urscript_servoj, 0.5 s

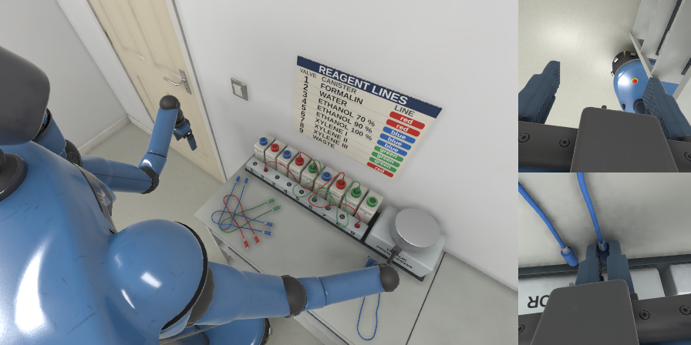R joints 39 25 54 23 -61 124, 565 -514 23, 47 6 -88, -15 99 -1, 12. L joints 27 20 91 0 -111 -27, 500 427 161, 0 0 -100, 0 -100 0, 94. Torso joints 786. Base. Camera 109 -391 1065, 41 39 -82, 62 -78 -6
servoj([0.6871, 0.4345, 0.9443, 0.4058, -1.0607, 2.1620]) # right
rq_move(224) # right
servoj([0.4673, 0.3558, 1.5881, -0.0001, -1.9443, -0.4673]) # left
rq_move(0) # left
set_torso([0.786])
set_base([0.000, 0.000, 0.0000])

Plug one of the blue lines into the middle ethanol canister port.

servoj([0.7771, 0.3561, 1.2316, 0.5489, -1.2507, 1.5198]) # right
rq_move(255) # right
servoj([0.4660, 0.3564, 1.5873, -0.0007, -1.9442, -0.4663]) # left
